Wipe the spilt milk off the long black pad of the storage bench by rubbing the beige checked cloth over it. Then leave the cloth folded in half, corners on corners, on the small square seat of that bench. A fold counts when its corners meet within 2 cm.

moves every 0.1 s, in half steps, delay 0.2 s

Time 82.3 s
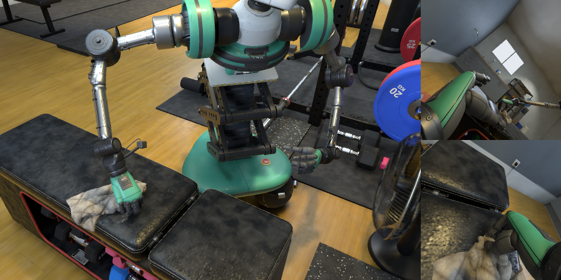C537 R440702426499599512557510418002t516532625i522549625m506549625r487547622l472549610e414597500 L571678466401483500495529596096t515512623i521394624m504394625r487393622l472396602e634644550

hold
hold
hold
R500504502m499488493
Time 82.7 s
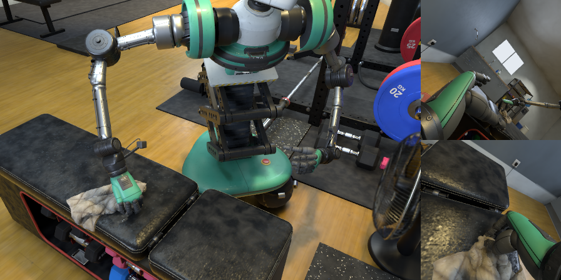C537 R440702426499599512557510418001t516533625i522550625m506549625r487547622l472549610e414597500 L571678466401483500495529596096t515512623i521394624m504394625r487393622l472396602e634644550

R500500500
Re501516514
Re503538528
Re506548538
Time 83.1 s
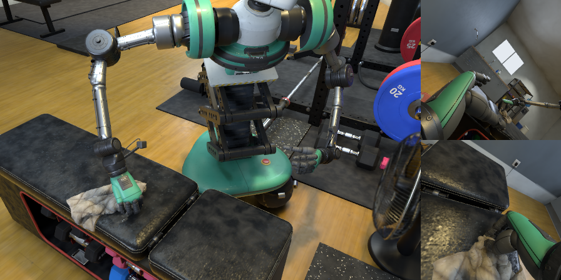C537 R440702426499599512557510418001t516534625i522550626m504549625r487547622l472549610e414598501 L571678466401483500495529596096t515512623i521394624m504394625r487393622l472396602e634644550

Re510554538
Re513556535
R506494500e511540528
R518484501
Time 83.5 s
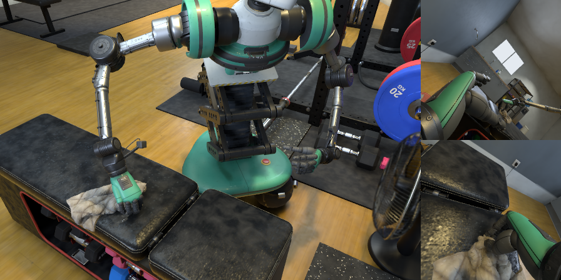C537 R440702426499599512557510418001t516534625i522550626m504549625r488547622l472549610e415608508 L571678466401483500495529596096t515512623i521394624m504394625r487393622l472396602e634644550

R532470501
R544456500
R558452498500504500500
R568456497498508498500
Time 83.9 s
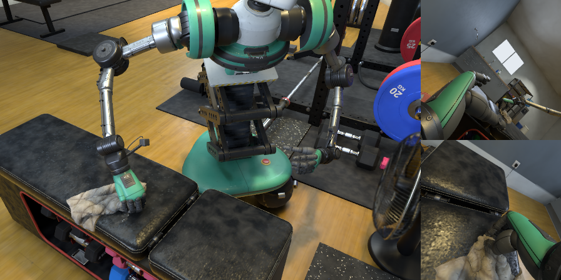C537 R445698426499599512557510418001t516534625i522550626m504549625r488547622l472549610e415607510 L571678466401483500495529596096t515512623i521394624m504394625r487393622l472396602e634644550

R580462495496512496500
R592470492496516496500
R600474490496520494500
R602476486496520494500m502488493
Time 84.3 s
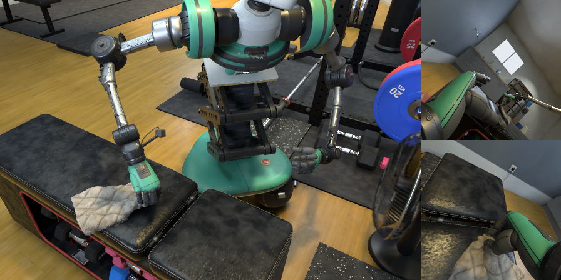C537 R460689424501600510551508414001t516534625i522550626m504549625r488547622l472549610e414605508 L571678466401483500495529596096t515512623i521394624m504394625r487393622l472396602e634644550

R601482480496520494500e525562475
R601488474496520496500
R601494468498520498500m503488494
R598496460498520500500
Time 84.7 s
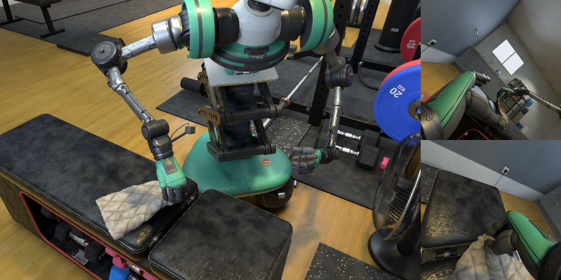C537 R482685421506600507539504408000t515534625i522550626m502549625r488547622l472549610e419617503 L571678466401483500495529596096t515512623i521394624m504394625r487393622l472396602e634644550

R598500456498518500500
R600502456498518498500t506546474m502487493
R596504456500518498500
R594506458500518500500
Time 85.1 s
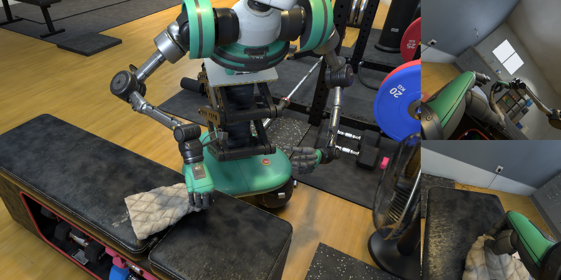C537 R503685412506600505526503403000t515534625i522550626m504549625r488547622l472549610e437637494 L571678466401483500495529596096t515512623i521394624m504394625r487393622l472396602e634644550

R585510463498514500500
R571516469498510500500
R557524472
R549532474
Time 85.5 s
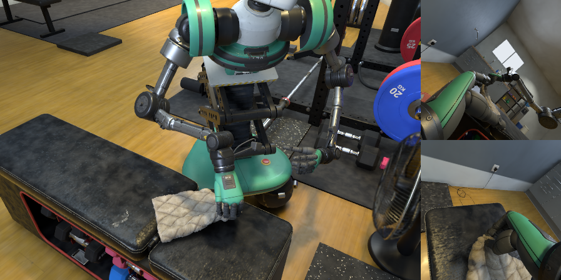C537 R522687404507600504515503401000t514535625i522550626m503549625r487547622l472549610e456646485 L571678466401483500495529596096t515512623i521394624m504394625r487393622l472396602e634644550

R545536474
R545538474
R541536478
R533530483
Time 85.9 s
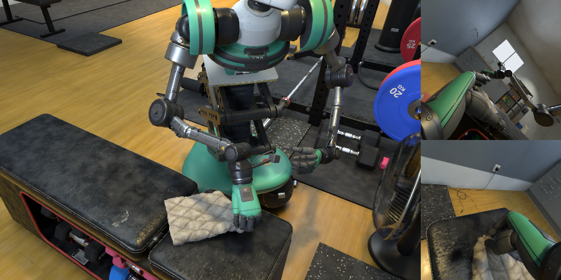C537 R533694398507600504514503401000t514535625i522550626m503549625r487547622l472549610e467648480 L571678466401483500495529596096t515512623i521394624m504394625r487393622l472396602e634644550

R522520489
R508508496500502500500
hold
hold
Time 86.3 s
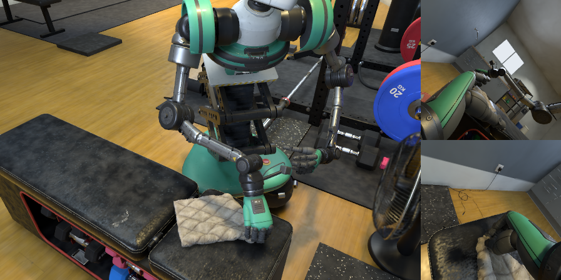C537 R539700395507600504513503401000t514535625i522550626m503549625r488547622l472549610e473648478 L571678466401483500495529596096t515512623i521394624m504394625r487393622l472396602e634644550

R500500500
hold
hold
hold
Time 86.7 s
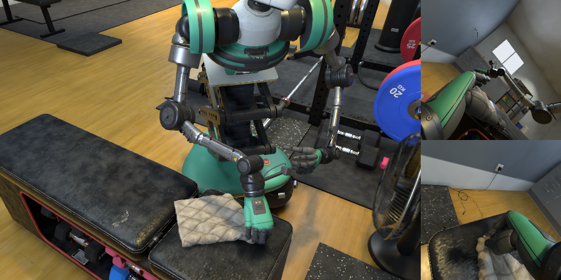C537 R539700395507600504513503401000t514535625i522550626m503549625r488547622l472549610e473648478 L571678466401483500495529596096t515512623i521394624m504394625r487393622l472396602e634644550

hold
hold
hold
hold
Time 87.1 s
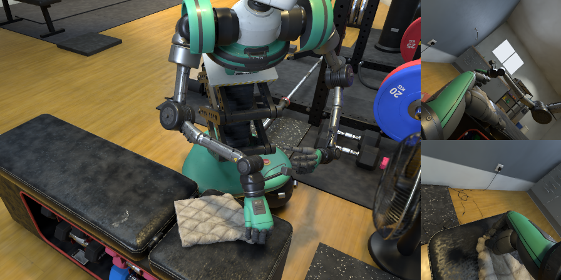C537 R539700395507600504513503401000t514535625i522550626m503549625r488547622l472549610e473648478 L571678466401483500495529596096t515512623i521394624m504394625r487393622l472396602e634644550

hold
hold
hold
hold
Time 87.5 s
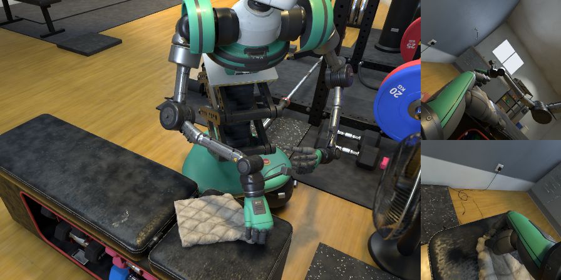C537 R539700395507600504513503401000t514535625i522550626m503549625r488547622l472549610e473648478 L571678466401483500495529596096t515512623i521394624m504394625r487393622l472396602e634644550

hold
hold
hold
hold
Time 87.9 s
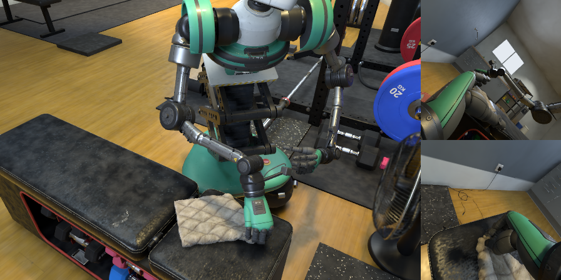C537 R539700395507600504513503401000t514535625i522550626m503549625r488547622l472549610e473648478 L571678466401483500495529596096t515512623i521394624m504394625r487393622l472396602e634644550

hold
hold
hold
hold
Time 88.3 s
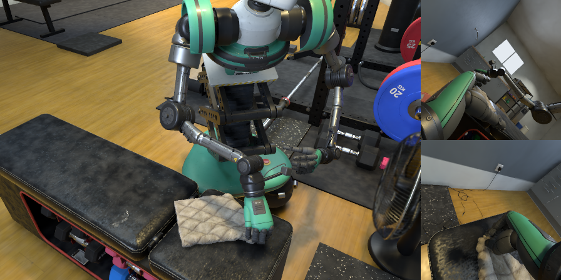C537 R539700395507600504513503401000t514535625i522550626m503549625r488547622l472549610e473648478 L571678466401483500495529596096t515512623i521394624m504394625r487393622l472396602e634644550

hold
hold
hold
hold
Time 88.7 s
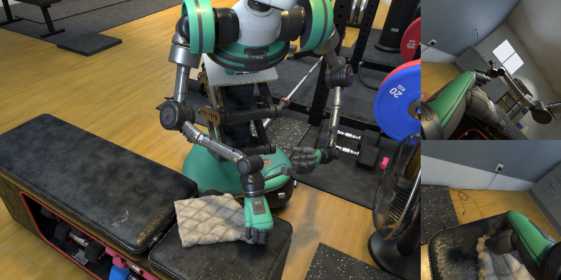C537 R539700395507600504513503401000t514535625i522550626m503549625r488547622l472549610e473648478 L571678466401483500495529596096t515512623i521394624m504394625r487393622l472396602e634644550

hold
hold
hold
hold
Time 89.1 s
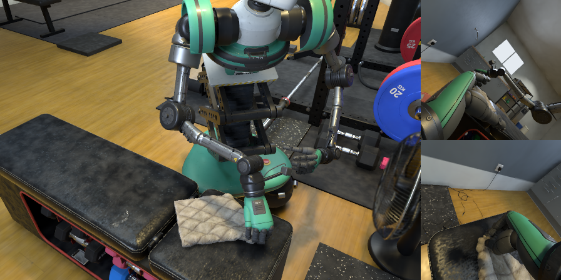C537 R539700395507600504513503401000t514535625i522550626m503549625r488547622l472549610e473648478 L571678466401483500495529596096t515512623i521394624m504394625r487393622l472396602e634644550

hold
hold
hold
hold
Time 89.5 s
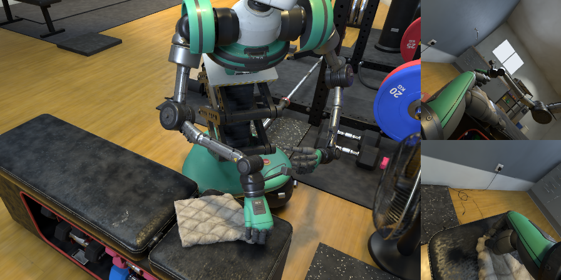C537 R539700395507600504513503401000t514535625i522550626m503549625r488547622l472549610e473648478 L571678466401483500495529596096t515512623i521394624m504394625r487393622l472396602e634644550

hold
hold
hold
hold
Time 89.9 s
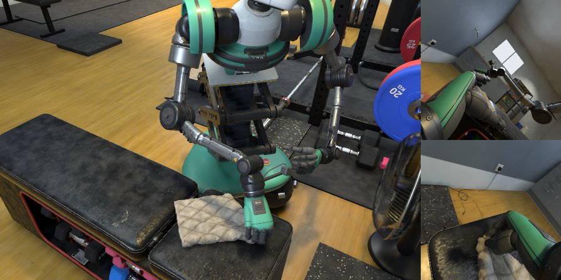C537 R539700395507600504513503401000t514535625i522550626m503549625r488547622l472549610e473648478 L571678466401483500495529596096t515512623i521394624m504394625r487393622l472396602e634644550

hold
hold
hold
hold
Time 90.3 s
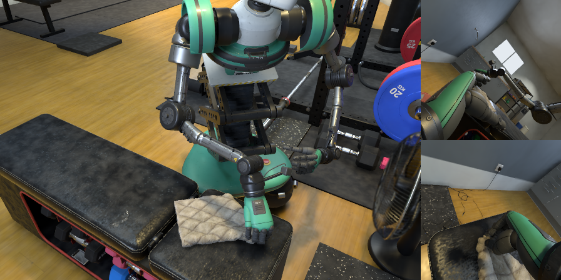C537 R539700395507600504513503401000t514535625i522550626m503549625r488547622l472549610e473648478 L571678466401483500495529596096t515512623i521394624m504394625r487393622l472396602e634644550

hold
hold
hold
hold
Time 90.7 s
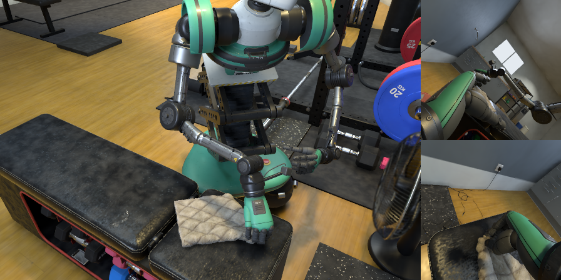C537 R539700395507600504513503401000t514535625i522550626m503549625r488547622l472549610e473648478 L571678466401483500495529596096t515512623i521394624m504394625r487393622l472396602e634644550

hold
hold
hold
hold
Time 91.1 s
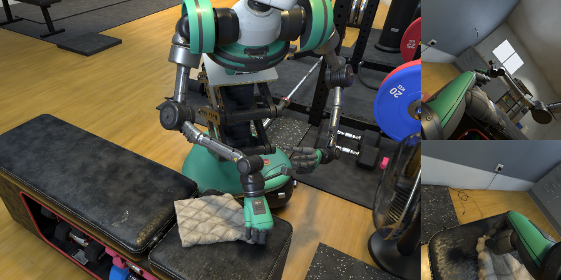C537 R539700395507600504513503401000t514535625i522550626m503549625r488547622l472549610e473648478 L571678466401483500495529596096t515512623i521394624m504394625r487393622l472396602e634644550

hold
hold
hold
hold
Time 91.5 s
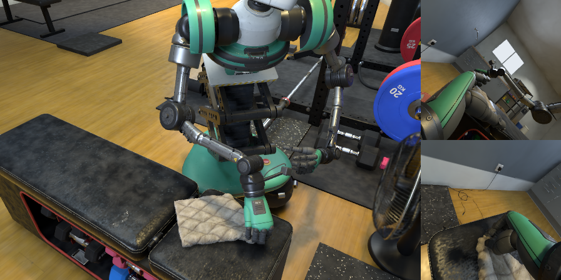C537 R539700395507600504513503401000t514535625i522550626m503549625r488547622l472549610e473648478 L571678466401483500495529596096t515512623i521394624m504394625r487393622l472396602e634644550

hold
hold
hold
hold
